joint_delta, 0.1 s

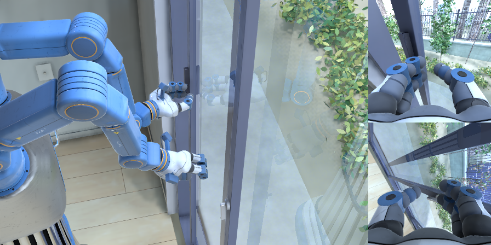R joints 13 37 -6 130 1 -35 -2, 501 -263 1103, 70 -3 -72, 66 -38 65, 29, tips 0 -27 116, 15 25 117, -15 25 117. L joints -26 84 -14 97 43 -79 82, 601 59 1053, 94 30 -14, 31 -95 0, 11, tips 0 19 116, 15 -15 118, -15 -15 118. Torso joints 404. Camera 153 -1141 2367, 23 62 -75, 93 -36 -1

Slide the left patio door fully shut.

R530534535505503426563501t500500499i500500500m500500500 L513534496436518482482489t500494500i500508501m500508501
